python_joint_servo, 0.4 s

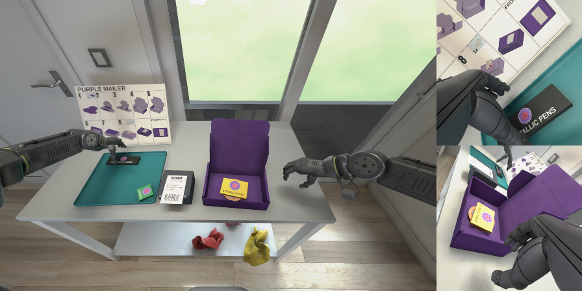R joints 82 82 -101 118 105 -33 -35, 438 -254 943, 8 11 -99, 54 83 14, 40, tips 13 13 104, 18 66 105, 3 65 105, -11 66 102, -23 67 92. L joints 83 53 -114 58 100 -27 5, 635 446 864, -1 0 -100, -100 0 1, 81, tips 12 8 104, 18 -86 105, 4 -87 105, -11 -88 102, -23 -87 86. Torso joints 744. Base. Head 0 45. Camera 135 0 1416, 71 0 -71, 0 -100 0
right.servo_j([1.433, 1.425, -1.754, 2.057, 1.833, -0.585, -0.618])
right.gripper.move(0.040)
right.move_thumb(0.013, 0.013, 0.104)
right.move_index(0.018, 0.066, 0.105)
right.move_middle(0.003, 0.065, 0.105)
right.move_ring(-0.011, 0.066, 0.102)
right.move_little(-0.023, 0.067, 0.092)
left.servo_j([1.451, 0.927, -1.984, 1.005, 1.738, -0.463, 0.079])
left.gripper.move(0.081)
left.move_thumb(0.012, 0.008, 0.104)
left.move_index(0.018, -0.086, 0.105)
left.move_middle(0.004, -0.087, 0.105)
left.move_ring(-0.011, -0.088, 0.102)
left.move_little(-0.023, -0.087, 0.086)
torso.move(0.744)
base.move(0.000, 0.000, 0.000)
head.move(-0.001, 0.785)

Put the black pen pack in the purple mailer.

right.servo_j([1.435, 1.426, -1.753, 2.059, 1.833, -0.588, -0.615])
right.move_middle(0.003, 0.064, 0.105)
left.servo_j([1.365, 0.872, -1.985, 0.912, 1.833, -0.398, -0.006])
left.gripper.move(0.059)
left.move_thumb(0.013, -0.004, 0.105)
left.move_index(0.018, -0.075, 0.106)
left.move_middle(0.004, -0.075, 0.105)
left.move_ring(-0.011, -0.079, 0.102)
left.move_little(-0.023, -0.079, 0.090)
torso.move(0.743)
head.move(-0.001, 0.784)
